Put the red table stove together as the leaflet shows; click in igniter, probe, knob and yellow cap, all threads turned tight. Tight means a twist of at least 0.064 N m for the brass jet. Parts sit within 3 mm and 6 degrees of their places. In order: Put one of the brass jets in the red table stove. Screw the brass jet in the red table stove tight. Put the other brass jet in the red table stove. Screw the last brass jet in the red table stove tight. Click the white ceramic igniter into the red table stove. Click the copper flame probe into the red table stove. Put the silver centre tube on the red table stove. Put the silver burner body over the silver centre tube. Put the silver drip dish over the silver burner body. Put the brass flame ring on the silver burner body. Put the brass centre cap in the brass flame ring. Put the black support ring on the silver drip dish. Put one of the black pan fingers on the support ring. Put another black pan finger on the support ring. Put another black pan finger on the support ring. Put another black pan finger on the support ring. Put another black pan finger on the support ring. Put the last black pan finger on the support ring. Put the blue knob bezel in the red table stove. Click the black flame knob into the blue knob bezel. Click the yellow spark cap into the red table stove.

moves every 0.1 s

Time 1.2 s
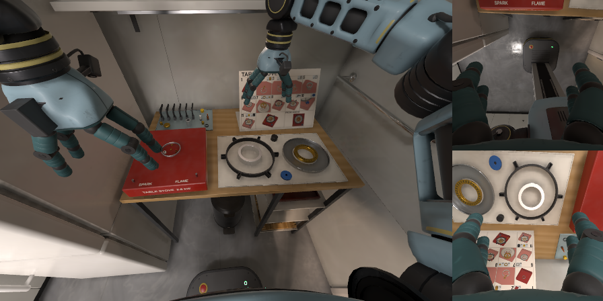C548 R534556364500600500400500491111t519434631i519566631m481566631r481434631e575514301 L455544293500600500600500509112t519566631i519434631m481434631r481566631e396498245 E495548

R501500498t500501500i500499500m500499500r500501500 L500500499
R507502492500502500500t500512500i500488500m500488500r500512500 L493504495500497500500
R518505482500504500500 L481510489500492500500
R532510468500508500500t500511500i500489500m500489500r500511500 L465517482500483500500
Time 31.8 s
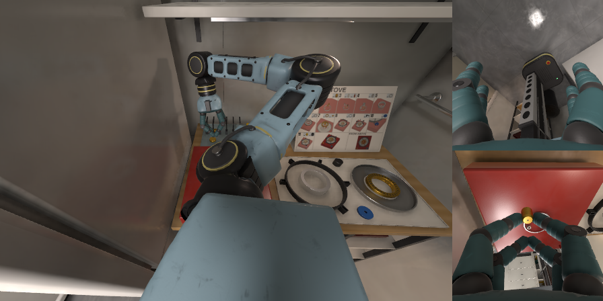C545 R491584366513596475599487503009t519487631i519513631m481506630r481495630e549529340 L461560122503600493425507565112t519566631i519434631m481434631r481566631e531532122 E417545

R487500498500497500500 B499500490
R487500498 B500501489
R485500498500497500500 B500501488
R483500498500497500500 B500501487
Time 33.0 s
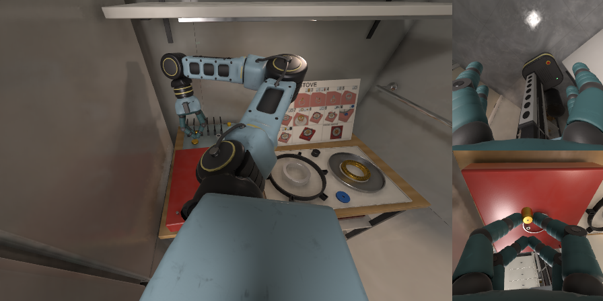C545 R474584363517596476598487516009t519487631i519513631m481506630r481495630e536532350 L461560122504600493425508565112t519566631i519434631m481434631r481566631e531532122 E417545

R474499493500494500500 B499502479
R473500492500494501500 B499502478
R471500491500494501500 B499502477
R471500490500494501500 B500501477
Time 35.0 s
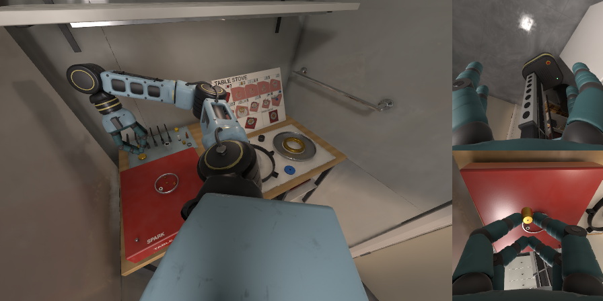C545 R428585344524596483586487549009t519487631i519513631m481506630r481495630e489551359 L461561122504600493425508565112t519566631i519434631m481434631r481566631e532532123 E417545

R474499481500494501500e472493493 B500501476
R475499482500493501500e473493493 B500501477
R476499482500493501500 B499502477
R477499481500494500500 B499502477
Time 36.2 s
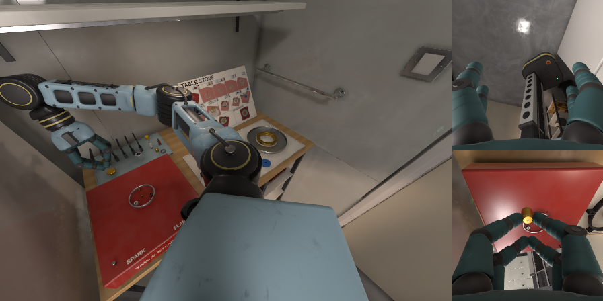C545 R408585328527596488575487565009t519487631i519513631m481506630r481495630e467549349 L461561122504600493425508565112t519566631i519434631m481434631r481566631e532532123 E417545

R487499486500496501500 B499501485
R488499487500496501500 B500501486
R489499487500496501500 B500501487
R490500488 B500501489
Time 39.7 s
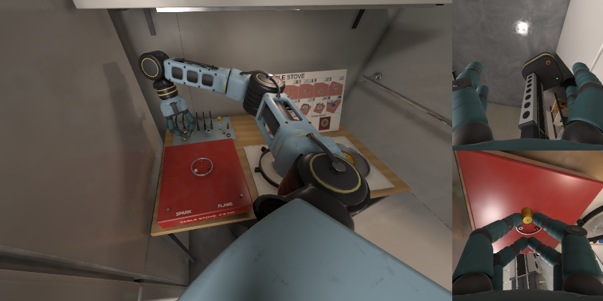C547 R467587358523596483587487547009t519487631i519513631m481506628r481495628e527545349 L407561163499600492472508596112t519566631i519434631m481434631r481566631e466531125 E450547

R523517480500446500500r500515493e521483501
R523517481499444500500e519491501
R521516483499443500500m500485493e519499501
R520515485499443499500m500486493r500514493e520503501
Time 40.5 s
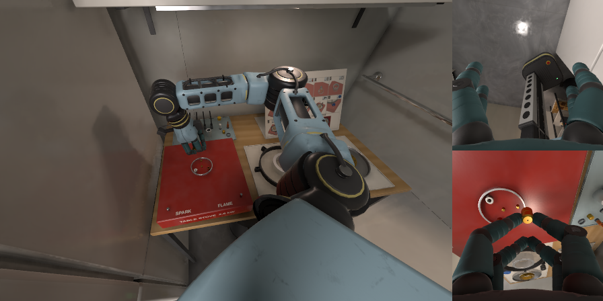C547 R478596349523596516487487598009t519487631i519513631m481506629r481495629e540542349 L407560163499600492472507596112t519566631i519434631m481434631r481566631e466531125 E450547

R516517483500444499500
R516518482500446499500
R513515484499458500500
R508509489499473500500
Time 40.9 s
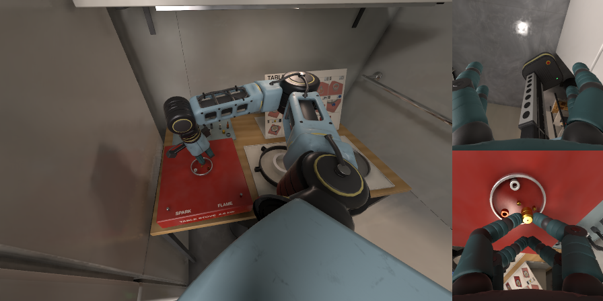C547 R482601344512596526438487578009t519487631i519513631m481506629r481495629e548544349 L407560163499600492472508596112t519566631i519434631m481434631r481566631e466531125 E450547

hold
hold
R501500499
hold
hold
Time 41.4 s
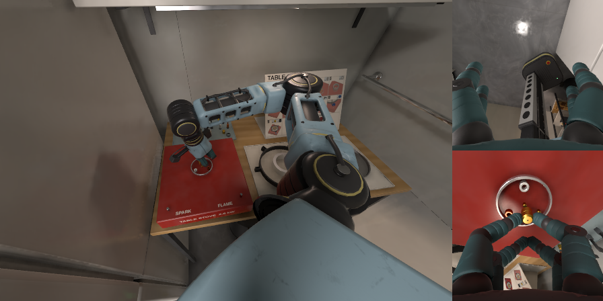C547 R483602343511596527433487573009t519487631i519513631m481506629r481495629e551545348 L407560163499600492472508596112t519566631i519434631m481434631r481566631e466531125 E450547

R501501500499501499500
R501505500496501498500
R501508500496500498500
R501509500e498498500
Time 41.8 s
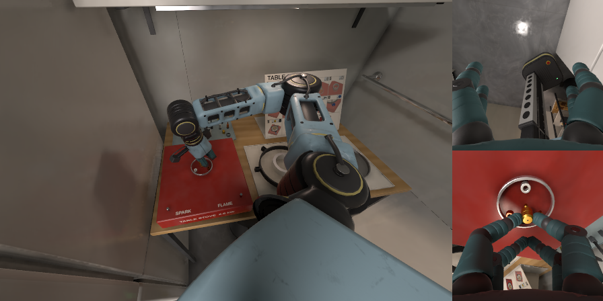C547 R483604343513596524433491574009t519487631i519513631m481506629r481495629e550545348 L407560163499600492472507596112t519566631i519434631m481434631r481566631e466531125 E450547

R501508500e498498500
R501507500499500500500
R501507500
R501507499
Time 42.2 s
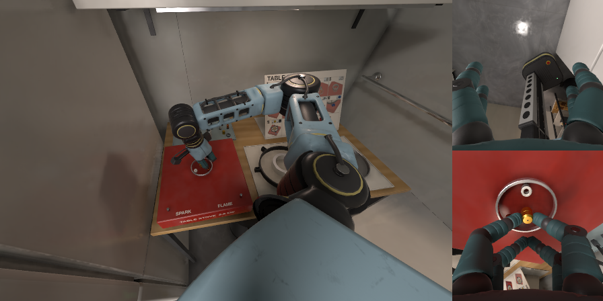C547 R483606343513597523433492574009t519487631i519513631m481506629r481495629e550545348 L407560163499600492472508596112t519566631i519434631m481434631r481566631e466531125 E450547

R501505498500509500500
R502503497500523500500
R503501495500537500500
R503501494500545500500
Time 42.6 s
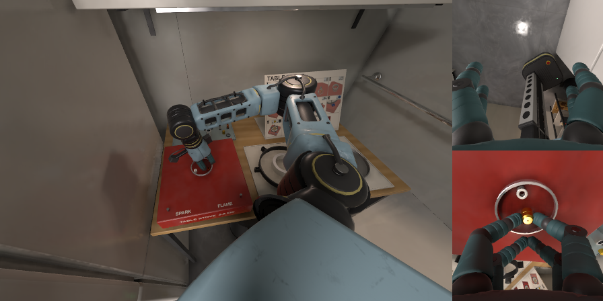C547 R483607343517597519452492587009t518487630i519513631m481506629r481495629e548546349 L407560163499600492472507596112t519566631i519434631m481434631r481566631e466531125 E450547

R502501493500549500500
R501501493500550500500
R501501494500541500500
R500501496500527500500
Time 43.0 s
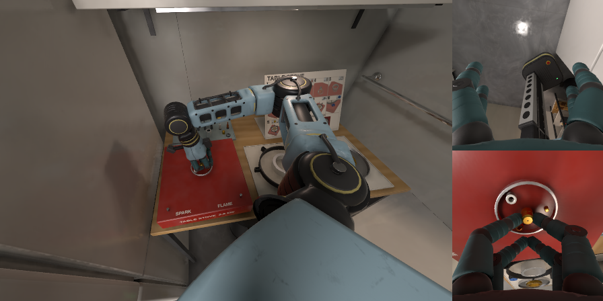C547 R484607340524597508498492600009t518487631i519513631m481506629r481495629e545547349 L407560163499600492472507596112t519566631i519434631m481434631r481566631e466531125 E450547

hold
hold
hold
hold
Rt500511496i500481491r500516493
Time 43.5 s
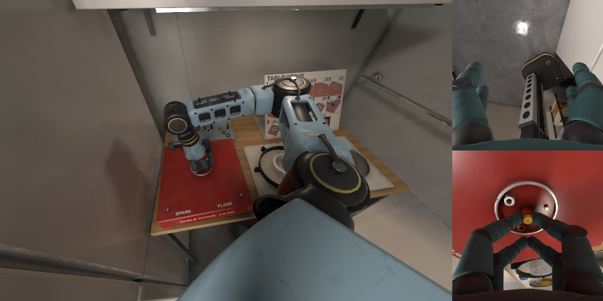C547 R484608340524597506506492599010t518487631i519513631m481506630r481495630e545547349 L407560163499600492472507596112t519566631i519434631m481434631r481566631e466531125 E450547

Rt500505498i500490496m500493497r500508497
Rt500499500i500501500m500501500r500500499
Rt500498500i500502500m500502500r500498499
Rt500496500i500504500m500504500r500496500
Rt500495500i500505500m500508500r500491500
Rt500495500i500505500m500509501r500491501
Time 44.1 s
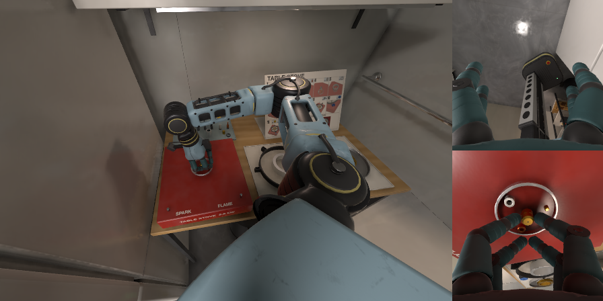C547 R484608340525597506506492599017t518483631i519517631m481510630r481491630e545547349 L407560163499600492472508596112t519566631i519434631m481434631r481566631e466531125 E450547

Rt500498500i500502500m500508501r500492501
Rr500495501
R501494500498500502500i500499500r500497501
R502486501493500504500m500500501r500499501
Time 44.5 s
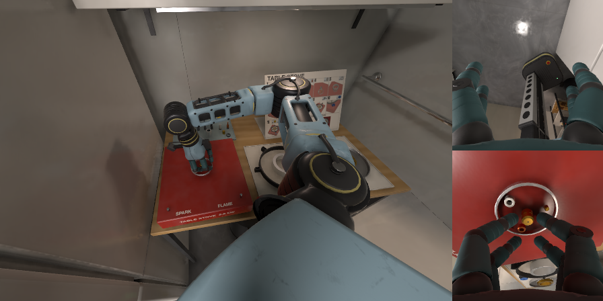C547 R484608340524597506506492600022t518481631i519519631m481517631r481483631e545547349 L407560163499600492472508596112t519566631i519434631m481434631r481566631e466531125 E450547

R502483503492491505500t500504500i500495500m500496500r500504500e514494498
R501487504493478504500r500504500e510494498
R500493506496461502500t500504500i500495500m500495500r500505500e505495499
R499497507499445500500t500504500i500495500m500495500r500504500e502496499
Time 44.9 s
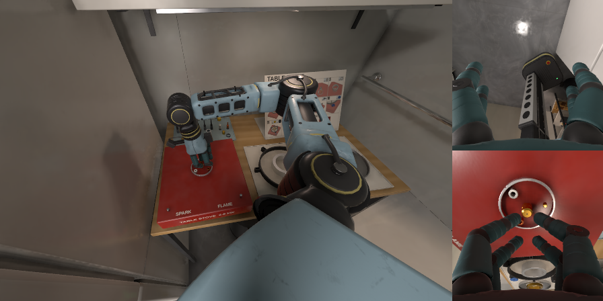C547 R483604341519598503488500599014t518485631i519515631m481514631r481486631e548546349 L407561163499600492472508596112t519566631i519434631m481434631r481566631e466531125 E450547

R497499508500434500500t500504500i500495500r500504500
R495499507500428500500t500504500
R494499506500426500500i500496499m500496499r500504499
R493499505500425500500t500510495i500484492m500483492r500516492
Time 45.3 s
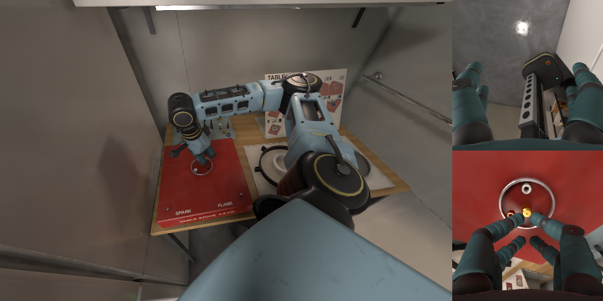C547 R482603344513598514425500567005t518489631i519510631m481510631r481490631e550545348 L407560163499600492472507596112t519566631i519434631m481434631r481566631e466531125 E450547

R492500504501424500500t500504498i500492497m500493497r500507497e516501497
R492500502501424500500t500510495i500484492m500485492r500515492e517500496
R491500500501424500500t500498501i500501501m500499500r500500501e517499495
R491500497501424500500t500499501i500501501r500501500e519501495
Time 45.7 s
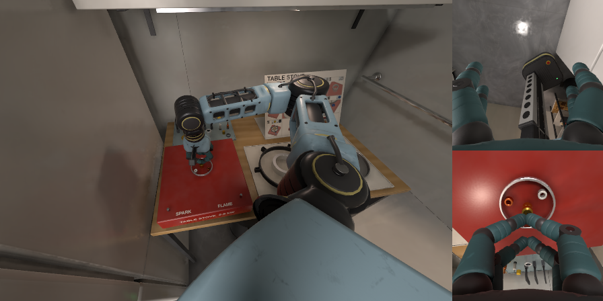C547 R479604345498598519400500492000t518492629i519504629m481506629r481494629e555546347 L407561163499600492472508596112t519566631i519434631m481434631r481566631e466531125 E450547

R492499496501424500500t500498501r500501500e517501494
R493499494500424500500t501500500e516502495
R494499493500430500500t500500501i500504501m500503501r500497501e513501495
R496500493500439500500t500500501
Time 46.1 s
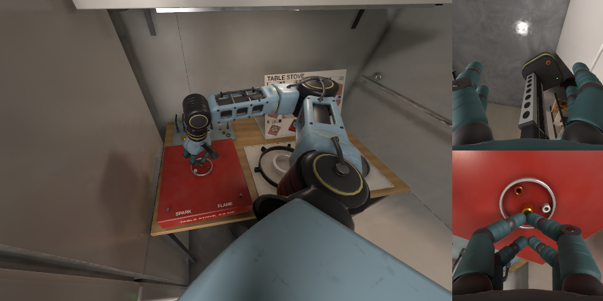C547 R476603344486598514429500429000t519491630i519506630m481507630r481493630e560546346 L407561163499600492472507596112t519566631i519434631m481434631r481566631e466531125 E450547

R497502495500455501500
R499504497500473501500i500502501
R500506498
R501508499
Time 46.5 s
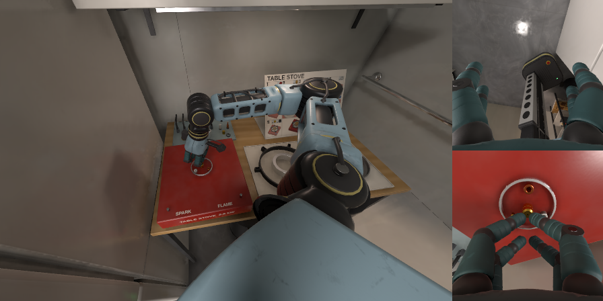C547 R475604342481598506470500405003t518490631i519510631m481509631r481490631e562547345 L407560163499600492472507596112t519566631i519434631m481434631r481566631e466531125 E450547

R501507500501507500500
R502505503501522500500
R504505505500542500500
R506504507500559500500
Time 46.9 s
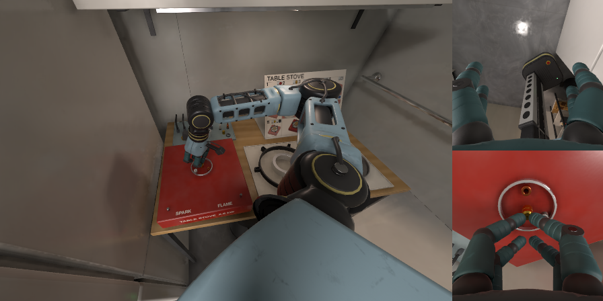C547 R475605343482598509455500411003t518490631i519510631m481509631r481490631e561547346 L407561163499600492472507596112t519566631i519434631m481434631r481566631e466531125 E450547

R507504507500571500500e487498504
R509504506500577500500t501500501e483499506
R510504504500580500500e482498506
R511504502500581500500e482500506
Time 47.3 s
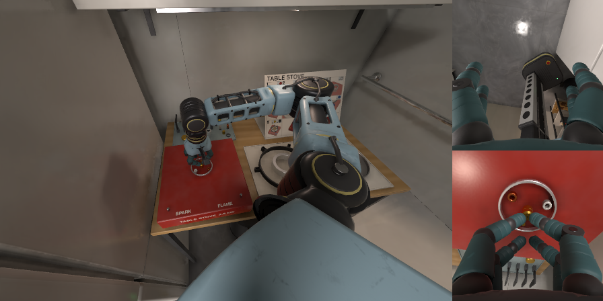C547 R478605345494598518406500467003t518490631i519510631m481509631r481490631e557547347 L407561163499600492472507596112t519566631i519434631m481434631r481566631e466531125 E450547

R512504500501582500500i500500501e482500505
R511504498501582500500t501500500e481499504
R510504495501582499500
R509504494501582499500
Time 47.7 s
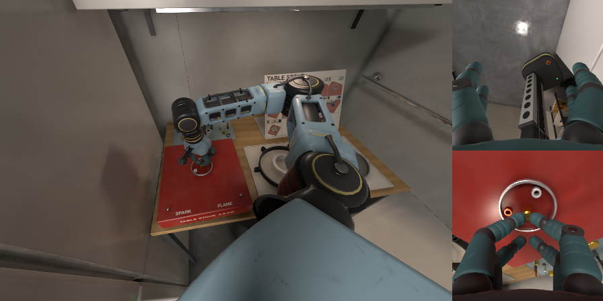C547 R481605344509598516414500550004t518490631i519510631m481509631r481490631e551546349 L407561163499600492472507596112t519566631i519434631m481434631r481566631e466531125 E450547

R508504492501582499500t501500500
R506504491501581499500
R504504490500581499500e497502500
R502504490500581499500e500500499
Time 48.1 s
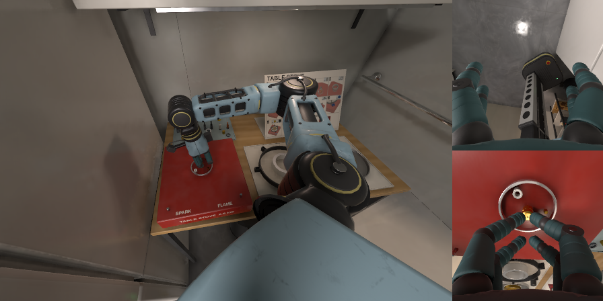C547 R483605342519598504481500598004t519490631i519510631m481509631r481490631e549547349 L407560163499600492472507596112t519566631i519434631m481434631r481566631e466531125 E450547

R499504490500582499500
R497504490500582499500
R496504491499576499500
R496504493499566499500
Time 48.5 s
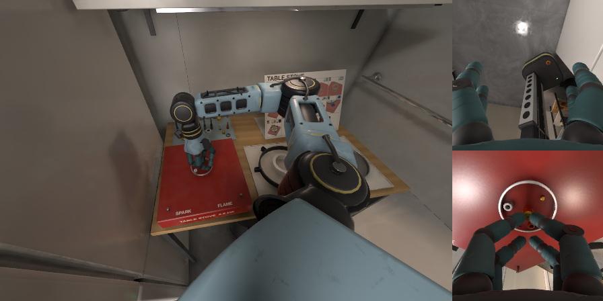C547 R483605339516598490553500585004t519490631i519510631m481509631r481490631e550547349 L407561163499600492472507596112t519566631i519434631m481434631r481566631e466531125 E450547

R497503496499549499500t500501500i500499501
R498503498499530499500
hold
hold
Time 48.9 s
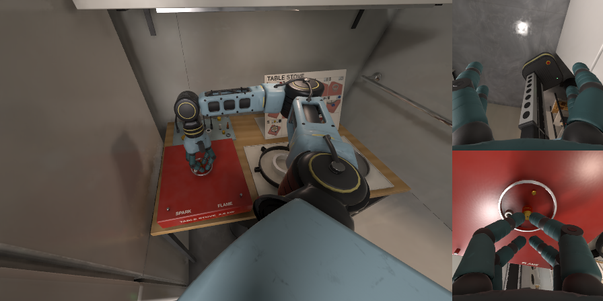C547 R481605337509598483588500547004t519489631i519510631m481509631r481490631e553548348 L407561163499600492472507596112t519566631i519434631m481434631r481566631e466531125 E450547

Rt500502499
R501504499
hold
Rt500501499i500501500m500502500r500499500
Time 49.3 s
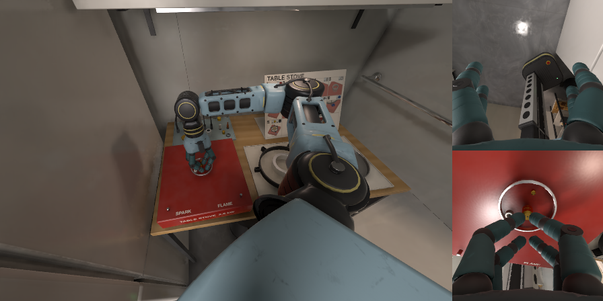C547 R481605337509598483589500546004t519489631i519510631m481509631r481490631e553548348 L407561163499600492472507596112t519566631i519434631m481434631r481566631e466531125 E450547

R501500500t500497499i500505500m500505500r500496500
R501495500t500497500i500506500
R502492500500492500500t500497500
R503492502500478500500
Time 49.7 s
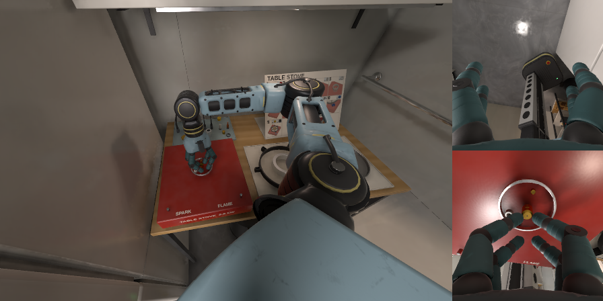C547 R481604337509598483588500547011t519487631i519514631m481514631r481487631e553547348 L407560163499600492472508596112t519566631i519434631m481434631r481566631e466531125 E450547

R505495503500459500500i500501500e492496501
R506498505500442500500i500499499e489495502
R506499507500431500500
R505500508500424499500i500499500
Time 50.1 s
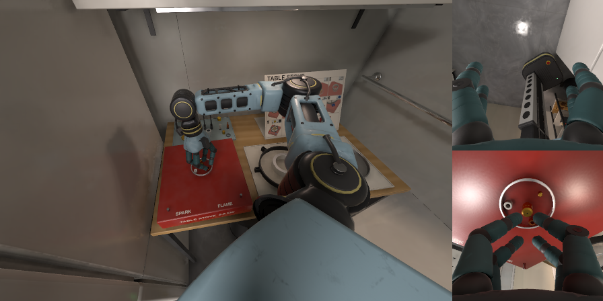C547 R483603338516598489554500584012t519486631i519515631m481514631r481486631e550546348 L407560163499600492472508596112t519566631i519434631m481434631r481566631e466531125 E450547

R503500510500422500500
R501500510500421500500
R499499510500421500500e499497499
R497499509501421500500e503496499
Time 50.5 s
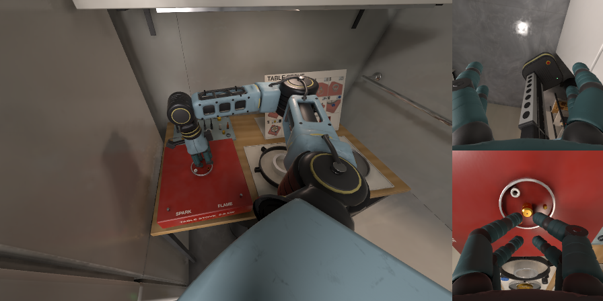C547 R483603342519598505473500596012t519486631i519514631m481514631r481486631e549546349 L407560163499600492472508596112t519566631i519434631m481434631r481566631e466531125 E450547

R495499508501420500500
R494500506501420500500i500499500r500501500
R492500504500420499500t500504500i500495500m500496500r500504500
R491500503500421499500
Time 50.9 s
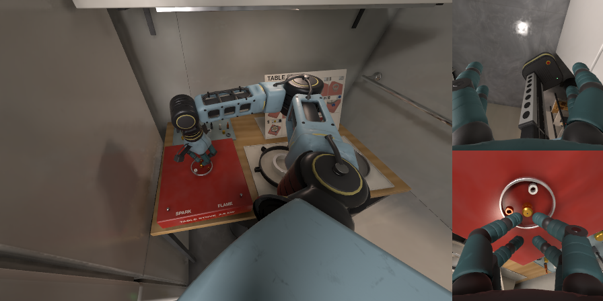C547 R482603344510598517415500553012t519486631i519514631m481514631r481486631e552546348 L407560163499600492472508596112t519566631i519434631m481434631r481566631e466531125 E450547

R491499501501421500500t499500500i500499499m500499500r500501500
R491500499501421500500t500506498i500488495m500489496r500511496e519500494
R492500496501420500500t500501500i500497499m500498499r500502499e520499494
R492500495500420500500t500509496i500486494m500487494r500513494e518499494
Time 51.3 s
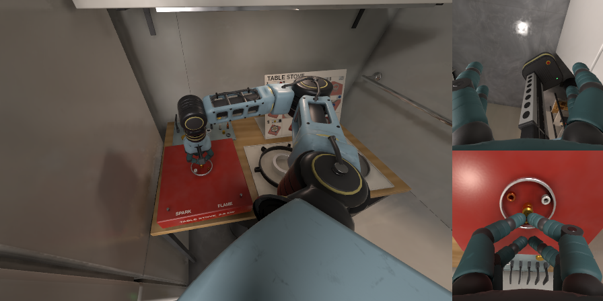C547 R478603344493598518408500461000t519491630i519506629m481507629r481493629e557546347 L407560163499600492472508596112t519566631i519434631m481434631r481566631e466531125 E450547

R493499493500420500500t500515493i500479488m500478488r500522488e516501495
R494499492500420500500t500517491i500476485m500475485r500525485e513501495
R497499491500421501500t500510495i500485492m500485492r500515492e510501496
R498499490500421501500t500496502i500507502m500505502r500494502
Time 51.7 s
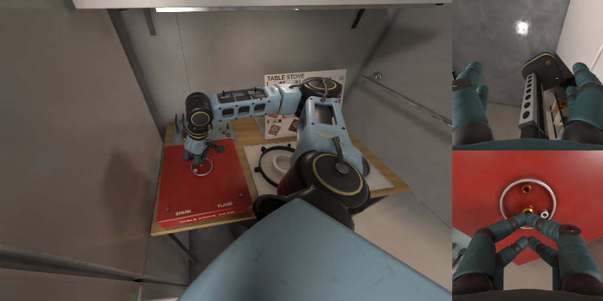C547 R475603342482598506468500405000t519493629i519504628m481506629r481495629e561546345 L407560163499600492472507596112t519566631i519434631m481434631r481566631e466531125 E450547

R501500489500421501500m500506502
R502500489500420501500t500496502i500507502r500494502
R505500490500420501500
R507500492500420500500i500502501m500501501
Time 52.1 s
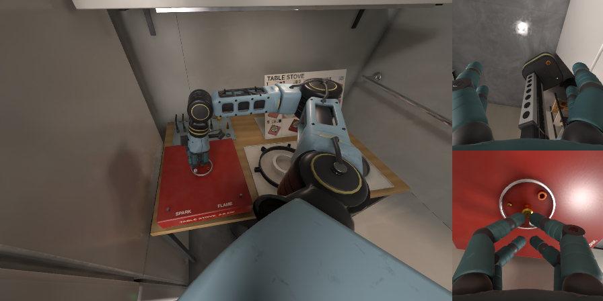C547 R476604338483598490550500413005t519489631i519510630m481511630r481490631e561547345 L407560163499600492472507596112t519566631i519434631m481434631r481566631e466531125 E450547

R507499493500426501500r500500501e488498504
R507500495500435500500t500501500e488497504
R506501496500453500500i500499500m500499500r500501500
R504504498500472500500
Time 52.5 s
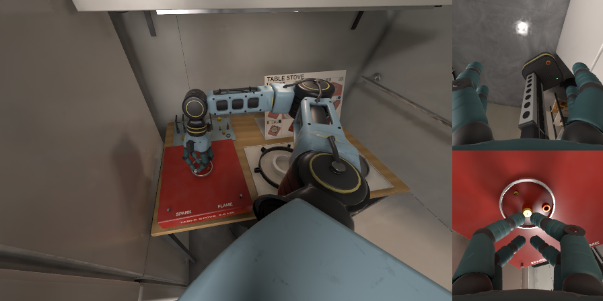C547 R478604336494598481595500467005t519490631i519511631m481511631r481489631e558547346 L407561163499600492472508596112t519566631i519434631m481434631r481566631e466531125 E450547

R502506499m500499500
R502508500
R500507500500507500500
R498504501500522500500
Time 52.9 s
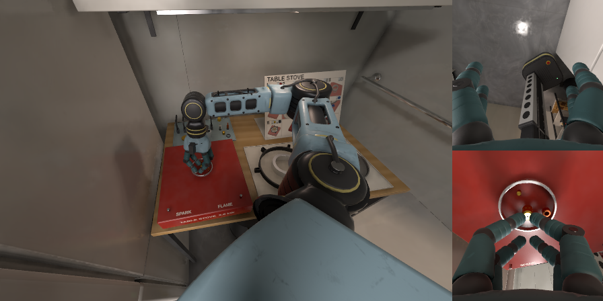C547 R478606336496598481597500477004t518490631i519510631m481510631r481490631e557548347 L407561163499600492472507596112t519566631i519434631m481434631r481566631e466531125 E450547

R496503502500541500500
R495503504500558500500
R494503506500570500500i500499501
R495503508500577501500
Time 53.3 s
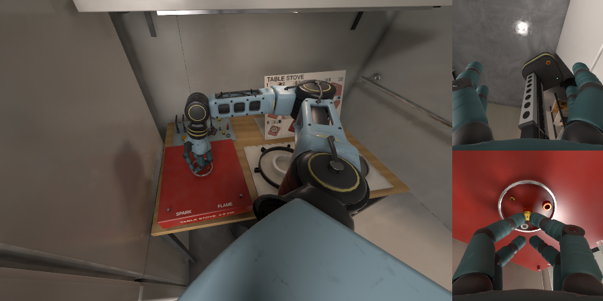C547 R476606338487598486574500433004t518490631i519510631m481510631r481490631e560548346 L407562163499600492472507596112t519566631i519434631m481434631r481566631e466532125 E450547

R496503509500579501500
R498503510499580501500t501501500
R500503511499580501500e502498499 Le500500501
R502503511499581501500e497497501
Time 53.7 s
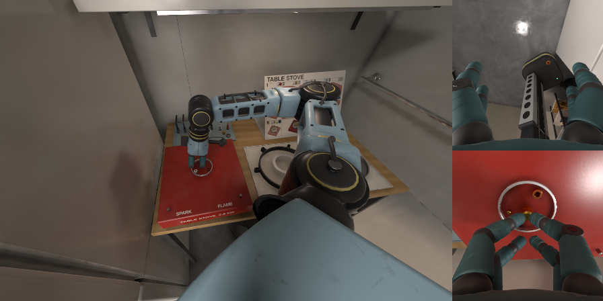C547 R475606341481598500500500400004t518490631i519510631m481510631r481490631e562549345 L407561163499600492472507596112t519566631i519434631m481434631r481566631e466531125 E450547

R504503510500581501500
R506503509500581501500
R508503508501581501500
R509504507501580501500t500502500
